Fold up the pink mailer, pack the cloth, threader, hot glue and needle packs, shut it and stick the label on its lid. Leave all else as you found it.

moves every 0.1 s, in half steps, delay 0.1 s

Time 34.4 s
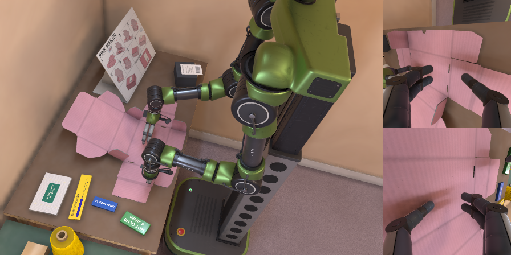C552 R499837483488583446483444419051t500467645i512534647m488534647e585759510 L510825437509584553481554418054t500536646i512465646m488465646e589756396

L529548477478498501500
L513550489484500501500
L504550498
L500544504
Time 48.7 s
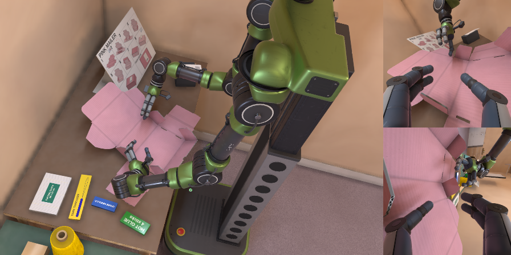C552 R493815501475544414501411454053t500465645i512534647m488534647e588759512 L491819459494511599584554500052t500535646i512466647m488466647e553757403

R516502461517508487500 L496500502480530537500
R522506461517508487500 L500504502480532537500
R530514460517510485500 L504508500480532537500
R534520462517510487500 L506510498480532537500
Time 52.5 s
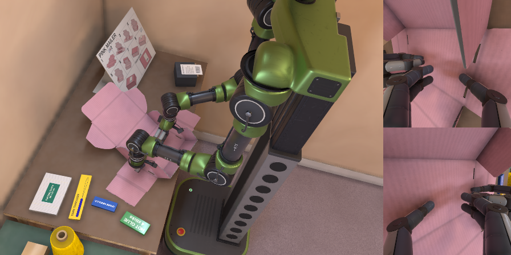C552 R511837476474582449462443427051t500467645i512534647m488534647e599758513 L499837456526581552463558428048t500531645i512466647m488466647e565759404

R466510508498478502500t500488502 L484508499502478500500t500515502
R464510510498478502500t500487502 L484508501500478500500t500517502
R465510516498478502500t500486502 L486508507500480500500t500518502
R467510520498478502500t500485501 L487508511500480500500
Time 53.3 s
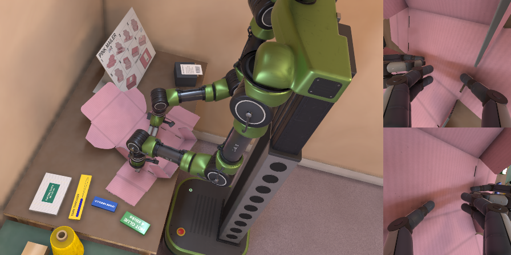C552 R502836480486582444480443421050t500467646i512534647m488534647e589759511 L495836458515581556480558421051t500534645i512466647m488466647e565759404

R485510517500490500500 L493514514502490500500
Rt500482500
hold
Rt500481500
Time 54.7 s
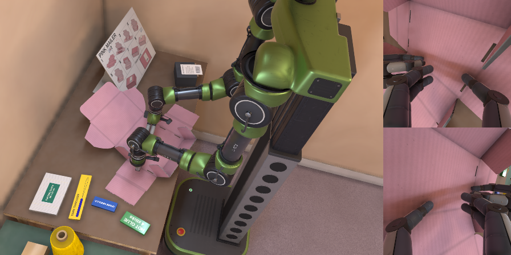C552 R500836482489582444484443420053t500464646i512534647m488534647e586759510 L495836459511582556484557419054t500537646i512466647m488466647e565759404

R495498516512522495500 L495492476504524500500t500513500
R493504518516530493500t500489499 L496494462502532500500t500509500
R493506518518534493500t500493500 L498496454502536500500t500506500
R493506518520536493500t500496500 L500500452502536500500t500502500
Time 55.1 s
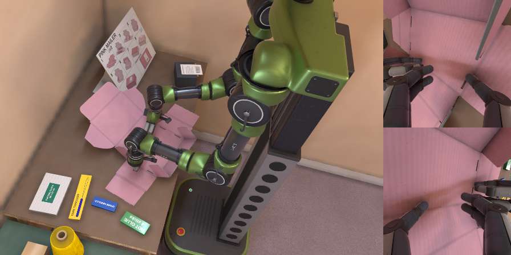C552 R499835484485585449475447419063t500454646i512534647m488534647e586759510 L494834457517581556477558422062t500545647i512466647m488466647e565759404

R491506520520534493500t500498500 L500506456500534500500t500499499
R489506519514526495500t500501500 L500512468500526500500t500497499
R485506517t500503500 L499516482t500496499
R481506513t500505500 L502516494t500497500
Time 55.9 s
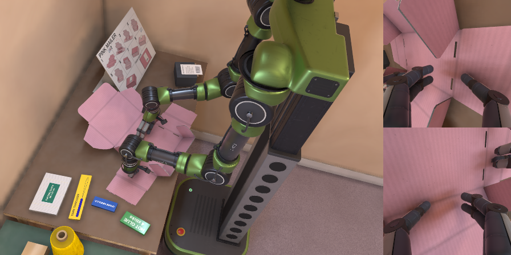C552 R494836489480591463456458421057t500460646i512534647m488534647e580758509 L493836449528581551461559429051t500534645i512466647m488466647e563759405

R476500501500488502500 L502506502502488500500
R474502499500484502500t500502500 L502506502502484498500t500506501
R472502499500482502500 L500504500502482498500t500507501
R468502498500480500500 L500504500500480498500t500508501
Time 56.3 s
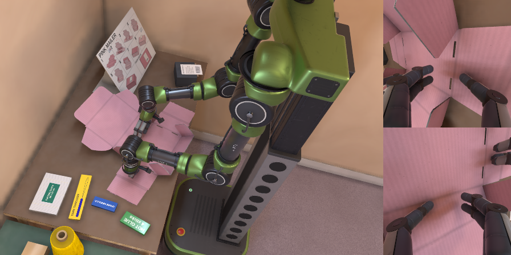C552 R491836489482591462460458419052t500465646i512534647m488534647e576758509 L493837449526581552464558427049t500532645i512466647m488466647e564759404

R468502496500480500500 L500504498500480500500
R468502494500480500500t500497500 L500506498500480500500t500509502
R468502492498480500500 L500506498502480500500
R470502491498482502500t500496501 L500506500502480498500t500510502
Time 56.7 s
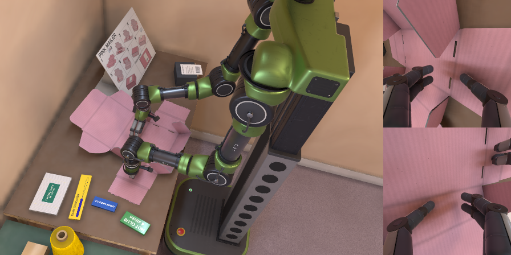C552 R486836489486591461468458415050t500468645i512534647m488534647e570757508 L492837449520581555472558424050t500533645i512466647m488466647e565759404

R472504493498482502500t500495501 L500506500502482498500
R476504493500484502500 L500506500500484498500t500511501
R480502495500488500500t500496501 L500508500500488500500t500512501
R486500495500492500500 L502506500500490500500
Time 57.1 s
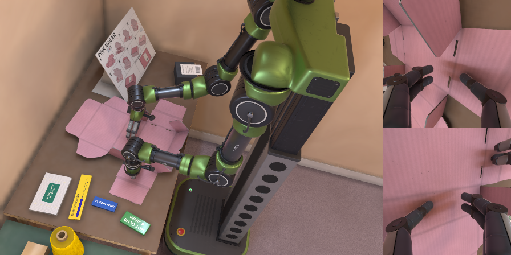C552 R481837488490591459478458412053t500465645i512534647m488534647e565755507 L492836449514581557480559421050t500533646i512466647m488466647e566759404

R492500496500494500500 L502506500t500513501
Rt500499500
Lt500514500
Rt500500499
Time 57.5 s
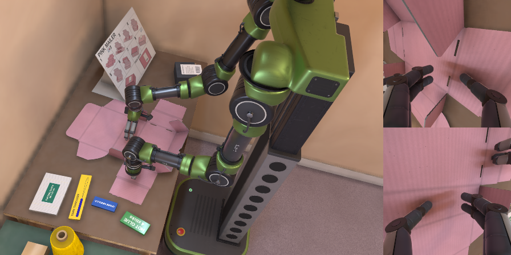C552 R479837487492591459482458411055t500463646i512534647m488534647e562754507 L492836449512581557483558421050t500533646i512466647m488466647e567759403

Rt500501500 Lt500515500
Rt500501500
Rt500502500 Lt500515501
R502496498 Lt500515501
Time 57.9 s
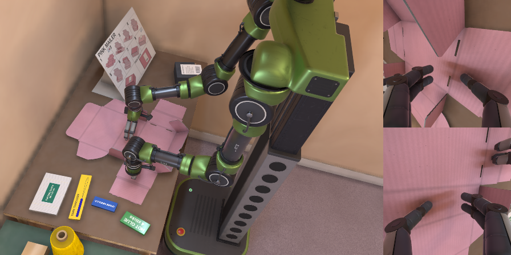C552 R479837487492591459482458411054t500463646i512534647m488534647e562754507 L492836449512581557484559421051t500534645i512466647m488466647e567759403

R502490498 L502504498t500516501
R510488504496502502500
R525488511490504502500
R545490522482508505500 Lt500516501
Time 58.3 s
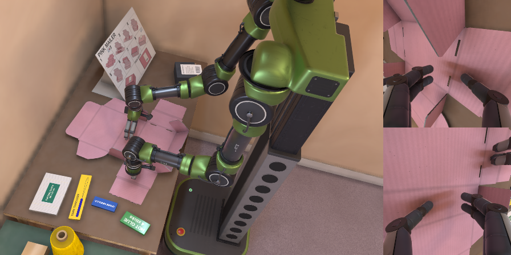C552 R479835487492590458482457411053t500464646i512534647m488534647e563755507 L492836449512581557484559421052t500535645i512466647m488466647e567759403

R566492531476512507500
R576494542470514507500
R575496550468514508500
R563496555470512507500
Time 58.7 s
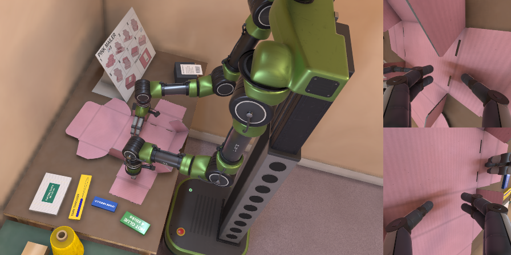C552 R488834492486585449479447418053t500465646i512534647m488534647e575758510 L492836449512581557484559421053t500535645i512466647m488466647e567759403

R545498556474510507500
R522498547480508507500
R500500534
R483500519
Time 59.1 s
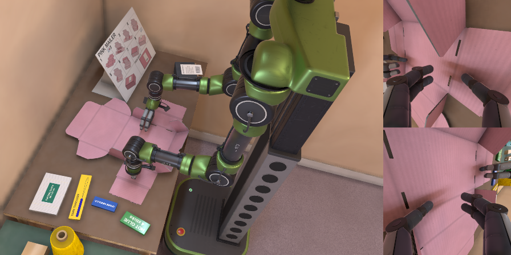C552 R496833500480576438476434428053t500465646i512534647m488534647e586759512 L492836449512581557483559421053t500536645i512466647m488466647e567759403

R476500509500498500500 L502508496502496500500t500515501
R474500505500496500500 L502508496502494500500
R476500503502492500500 L502508496500492500500
R476498501500490500500 L502508498500490500500
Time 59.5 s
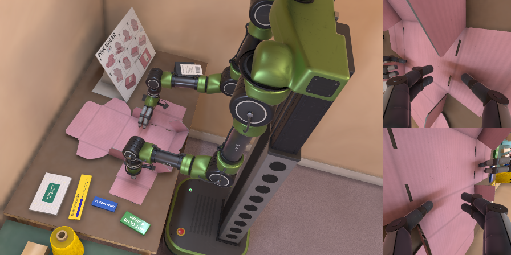C552 R493834503479574436477433430053t500465646i512534647m488534647e583758512 L492836449511581558484559421053t500535645i512466647m488466647e567759403

R476498501500488500500 L502508500500488498500
R476498499500488500500 L504508500502488498500
R476498499500488500500 L504508500502488498500
R478500499502490500500 L504510500502490500500
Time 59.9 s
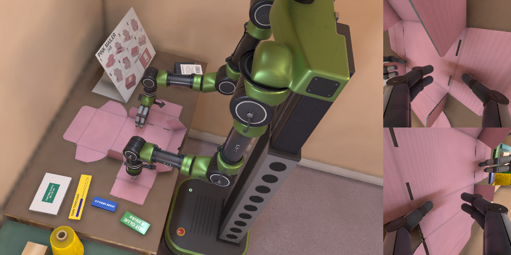C552 R490833503482574435480433429053t500465646i512534647m488534647e577758513 L491836449508581558488558420054t500537646i512466647m488466647e567759403

R482498499502492500500 L504510500502490500500t500513501
R488500499500494500500 Lt500512500
hold
hold
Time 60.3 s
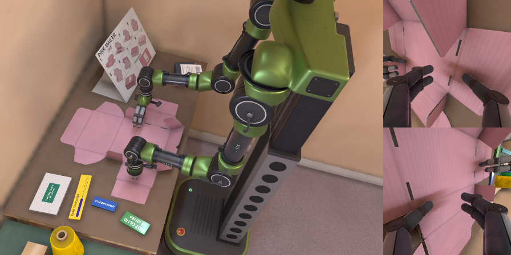C552 R486834503486574434484433428053t500465646i512534647m488534647e573757514 L491836449505581558493558419054t500537646i512466647m488466647e568759403

Lt500511501
Lt500511501
hold
R502498498 L506506500
R512492497 L506496500t500510501
R522484495 L506484502
R526464495496498502500 L509482514502500498500
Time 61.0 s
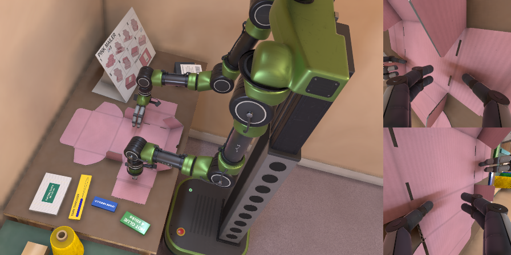C552 R486833503486574434485433428053t500465646i512534647m488534647e573757514 L491836449504581558493558419055t500538646i512466647m488466647e568759403

R522440495490498506500 L511484527502502498500t500506500
R506414498483496513500 L514490547500506500500t500497500
R482398503475496519500 L517494563500508500500t500491499
R444412511473494523500 L520496577500510500500t500491499
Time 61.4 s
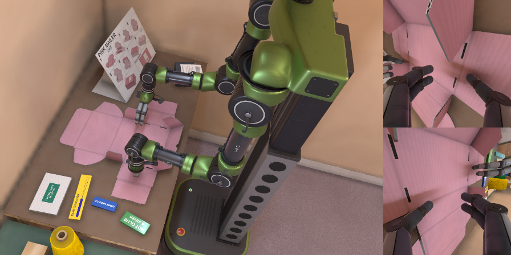C552 R489825502485571431487429430053t500465646i512534647m488534647e579758513 L492833452506581559493559420062t500545646i512466647m488466647e569759403

R407440521471494525500 L520496583500510500500
R381478526473494527500 L522496583500510500500
R375508526473496527500 L520496579500510500500
R397542525475498525500 L519498569500510500500t500499500
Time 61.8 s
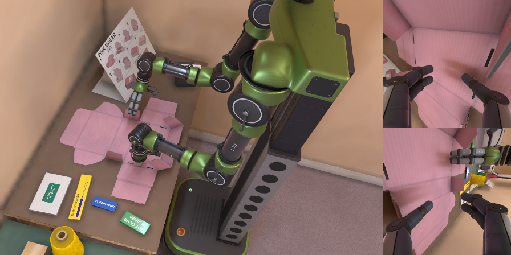C552 R477814504479557421499419442053t500465646i512534647m488534647e571757516 L495833465508581558488558420054t500536645i512466647m488466647e565759404

R427566522477500523500 L517498557500508500500
R465574516483502519500 L514500543500508500500
R489566511487504513500 L512506531498506500500
R502544504 L509516518
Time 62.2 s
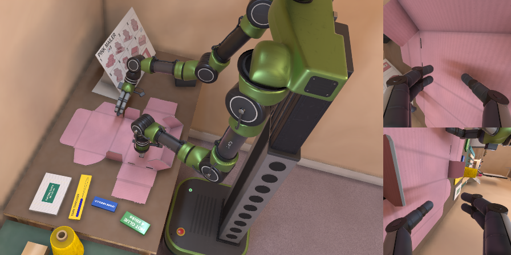C552 R463820507475544414510413452053t500465646i512534647m488534647e556751522 L497833474511581557485558420053t500536645i512466647m488466647e562758407

L504524508
R504508498500502502500 L502528504
L502526504
L502522504
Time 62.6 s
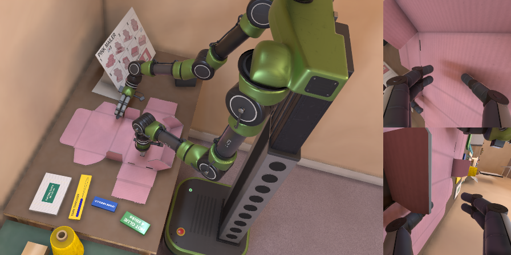C552 R462827508471539412513411456053t500465646i512534647m488534647e553750524 L498836478512582556483557420053t500536645i512466647m488466647e561758409

L504522506
L504520506t500505501
Lt500507502
Lt500510503
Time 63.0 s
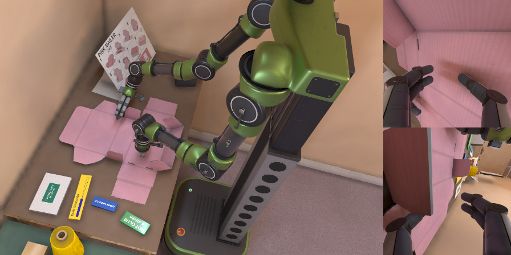C552 R462827508471539413513411456053t500465646i512534647m488534647e553750524 L498838478512583555483556419046t500529643i512466647m488466647e560758410

Lt500512503
Lt500514504
Lt500515504
Lt500517504
R500500502 Lt500518503
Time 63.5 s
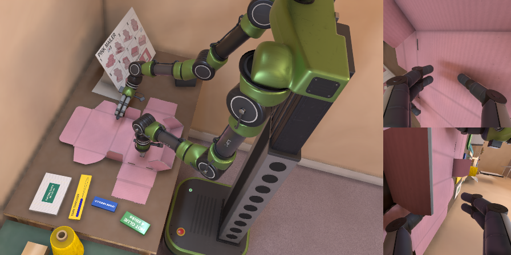C552 R462827508471539413513411456053t500465646i512534647m488534647e553750524 L498838478512583555483556419046t500528644i512466647m488466647e559758410

R498500502 Lt500519503
Lt500520503
R498500502 Lt500521503
Lt500522503
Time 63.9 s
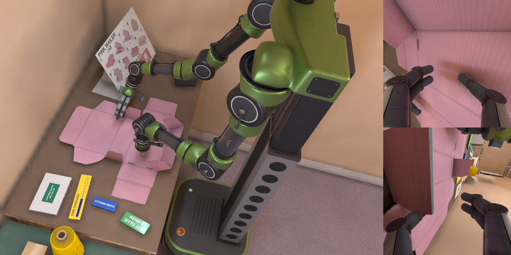C552 R462827508471539413513411456053t500465646i512534647m488534647e553750524 L498837478512583555483556419047t500529644i512466647m488466647e559758410

Lt500523502
Lt500524502
Lt500525502
R506500500 Lt500525502
R516498497 Lt500526501
R528488495 Lt500527501
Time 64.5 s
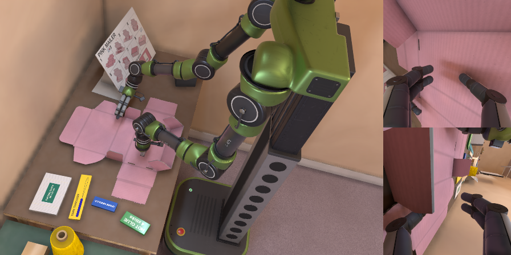C552 R463827508471539413513411456053t500465646i512534647m488534647e553750524 L498837478512583555483556419049t500531645i512466647m488466647e559758410

R538472492500500498500
R546456490500500496500 Lt500528501
R553446487498500494500 Lt500528500
R561448485498498492500 Lt500529500
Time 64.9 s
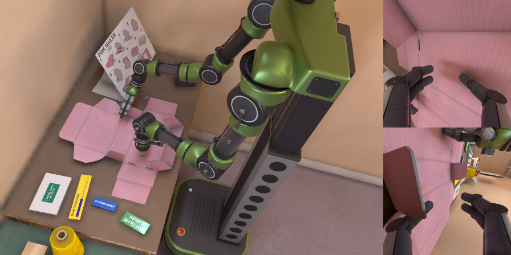C552 R468823507471540413512411455053t500465646i512534647m488534647e561753522 L498837478512583555483556419049t500532645i512466647m488466647e559758410

R571456482498498492500 Lt500529500
R577466480496500490500 Lt500529500
R581478480496500490500t500499500 Lt500529500
R581492480496500490500 Lt500530500
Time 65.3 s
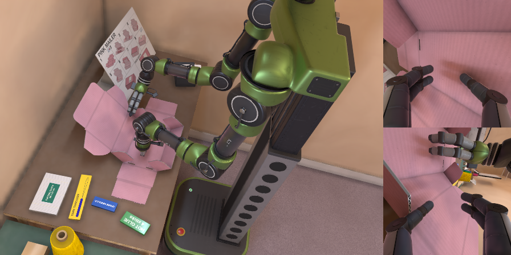C552 R477816505473540413510411456052t500465645i512534647m488534647e573757517 L498837478512583555483556419050t500533645i512466647m488466647e559758410

R579504480
R571514480496500492500 Lt500530499
R559518483t500498500 Lt500531499
R542520490
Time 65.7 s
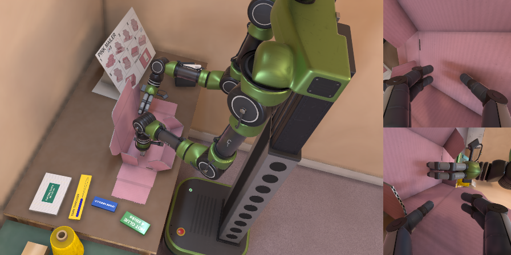C552 R491815502475541412506410457052t500466645i512534647m488534647e584758513 L498837479512583555483556419051t500534645i512466647m488466647e559758410

R524516497498500496500
R512514501t500497500
Rt500495500
hold
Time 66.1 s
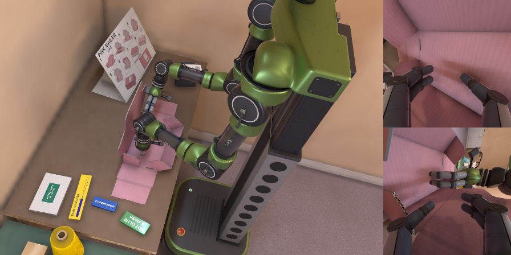C552 R495816501475541412505410456049t500468645i512534647m488534647e588759512 L498836479511583555483556419051t500534645i512466647m488466647e559758410

Rt500493501
Rt500492501 Lt500531499
Rt500491501
Rt500491501 L504522498t500512502i500504500m500504500
R502512500t500490500 L504508498t500500501i500505500m500505500
R502514500 L504488498t500497501i500505500m500505500
Rt500490500 L504466500t500496500i500505500m500505500
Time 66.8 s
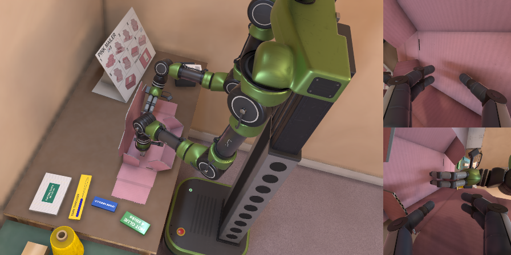C552 R495816501475542412505410456050t500467646i512534647m488534647e588759512 L498837478511583555483556419047t500532645i512468647m488468647e559758410

Rt500488500 L504446500t500495500i500505500m500505500
L510444494510496496500t500497499i500502499m500502499
Rt500487500 L519454487515492489500t500489497i500509498m500509498
R502514498t500486500 L531460478523488481500t500496499i500503499m500503499
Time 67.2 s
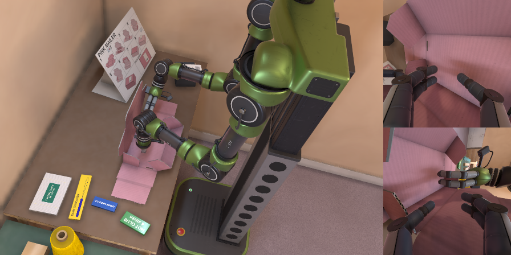C552 R495816502475542413504411455050t500468645i512534647m488534647e588759512 L500830478512581557484559420036t500527645i512474646m488474646e561758408

Rt500486500 L541458472529484477500t500490497i500508498m500508498
Rt500485500 L546454468533482472500t500504502i500498501m500498501
L548452464537480470500
Rt500484500 L550450461537480470500
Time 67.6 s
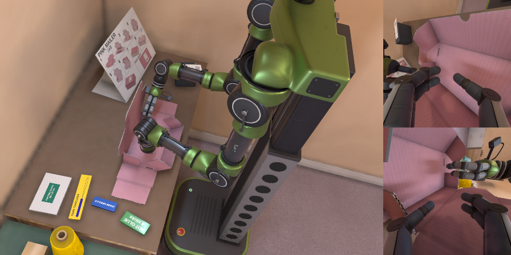C552 R495816501475542413504411455051t500467645i512534647m488534647e588759512 L506822474516569570499571430026t500522644i512479646m488479646e568759403

L550452460537480470500
Rt500484500 L550458457537480470500
Rt500484500 L550466456537480470500
Rt500484500 L544480452537480470500
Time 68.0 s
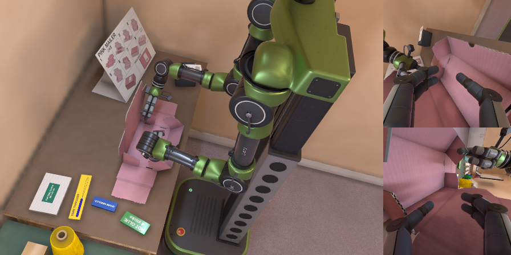C552 R495816501475543413504411455052t500466645i512534647m488534647e588759512 L514814467517551584519582446033t500526646i512476646m488476646e578758398

Rt500484500 L536494448535480472500
L524510449533482474500
L516522449531484476500
Rt500484499 L508524458527486481500
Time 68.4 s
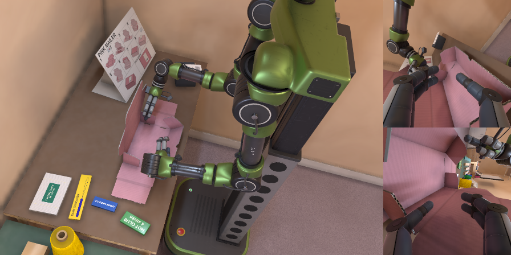C552 R495816501475543413504411455053t500465646i512534647m488534647e588759512 L520813459514531594537587466033t500526646i512476646m488476646e587757399

L502522468521488487500
L491520484
L482520497506496494500
L468512504501494488500
